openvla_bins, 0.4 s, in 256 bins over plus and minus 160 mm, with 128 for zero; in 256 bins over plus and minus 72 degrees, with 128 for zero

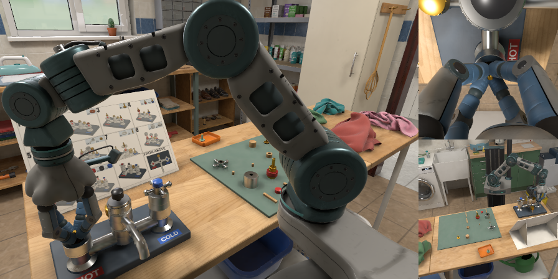R -264 177 498, -1 91 41, -15 40 -90, 4, tips 0 -9 158, 13 0 157, 0 14 159, -10 0 158. Base. Camera 478, 2 -91 -41

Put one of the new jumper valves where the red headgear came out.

128 114 121 128 129 129 65 128 111 127 143 128 128 128 142 127 112 128 127 128 128 128
